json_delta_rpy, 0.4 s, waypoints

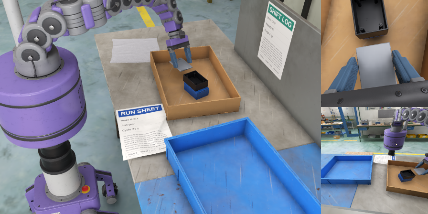R 648 162 98, 13 -48 -87, -96 -28 1, 69. Base. Camera 207 -1153 978, 19 75 -64, 97 -25 -1

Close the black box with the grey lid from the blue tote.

{"arm": {"position": {"x": 0.9, "y": -4.4, "z": -16.0}, "rotation": {"roll": 0.2, "pitch": -0.2, "yaw": 0.1}, "grip": 0.63}, "base": {"forward": 0.1, "left": -0.8, "turn_left": 0.1}}
